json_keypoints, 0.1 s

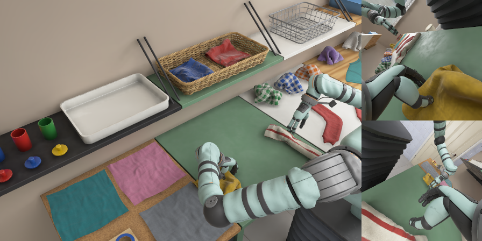R 392 -141 133, 0 0 -100, 1 100 0, 40, tips 12 13 104, 18 66 105, 3 66 105. L 452 177 14, 0 -3 -100, 5 100 -3, 34, tips 13 -16 104, 18 -63 106, 4 -63 106. Base. Camera -146 796 1028, 64 -42 -65, -58 -81 -4
{"right": {"points": [391.2, -141.0, 252.6, 391.5, -170.7, 132.5, 391.9, -110.9, 132.6], "thumb": [12.4, 13.4, 104.4], "index": [18.1, 65.8, 104.9], "middle": [3.3, 65.9, 105.3]}, "left": {"points": [451.2, 181.0, 133.9, 453.0, 203.8, 13.1, 450.2, 150.1, 14.9], "thumb": [12.9, -16.5, 104.2], "index": [17.9, -62.8, 105.7], "middle": [3.8, -63.1, 105.7]}, "base": [0.0, 0.0, 0.000]}

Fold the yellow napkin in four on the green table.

{"right": {"points": [391.6, -140.8, 252.6, 391.8, -170.6, 132.5, 392.2, -110.6, 132.6], "thumb": [12.6, 13.7, 104.4], "index": [18.1, 65.4, 104.8], "middle": [3.3, 65.5, 105.2]}, "left": {"points": [451.3, 182.5, 132.4, 452.7, 199.5, 11.7, 450.4, 156.6, 13.3], "thumb": [12.9, -21.5, 105.2], "index": [17.9, -56.8, 105.7], "middle": [3.8, -57.1, 105.7]}, "base": [0.1, 0.0, 0.000]}
